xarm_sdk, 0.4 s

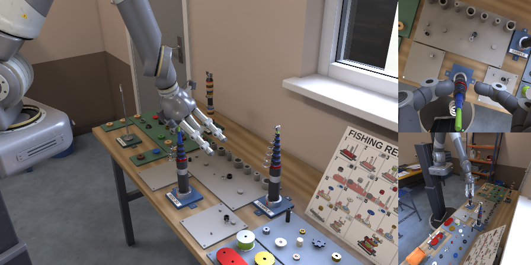R 489 -168 220, 31 -5 -95, -7 -100 3, 30, tips 0 -28 158, 30 124 158, 0 25 160, -30 122 159. Base. Camera -266 -850 763, 68 57 -46, 63 -78 -4
arm.set_servo_cartesian([488.6, -167.7, 220.1, 178.3, -18.3, -3.6])
arm.set_gripper_position(168)
arm.move_thumb(0.0, -28.2, 157.5)
arm.move_index(30.3, 124.0, 157.5)
arm.move_middle(0.0, 25.3, 159.6)
arm.move_ring(-30.3, 122.3, 158.6)
base.move(0.0, 0.0, 0.0)

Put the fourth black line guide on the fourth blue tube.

arm.set_servo_cartesian([525.0, -180.5, 221.8, 178.5, -16.4, -7.5])
arm.set_gripper_position(174)
arm.move_thumb(0.0, -28.2, 158.5)
arm.move_index(30.3, 125.0, 156.5)
arm.move_middle(0.0, 26.3, 159.6)
arm.move_ring(-30.3, 124.3, 156.6)
